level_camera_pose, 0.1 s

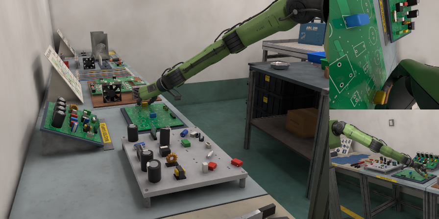R -102 420 1306, -25 67 69, -94 -2 -33, 19, tips 15 23 124, 15 69 125, 7 45 63, -10 43 56. Base. Camera 414, -1 33 94, 100 2 0
R474605577475567569406498467019t500500500i500500500m500500500r500500500 B500500500

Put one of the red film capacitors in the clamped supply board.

R475602577474567570406498467022t500498500i500503500m500499506r500497507
